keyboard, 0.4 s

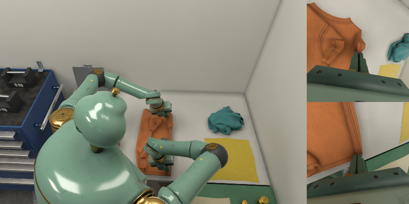R 59 1092 549, 31 95 -3, 95 -31 -7, 2. L 64 1035 851, 35 91 22, 94 -34 -8, 4. Base. Camera 1131, -1 74 68, 100 1 0

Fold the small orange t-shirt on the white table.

R> a11 f2 w1 l5 L> a38 f12 w1 k2 q8 l5 z2
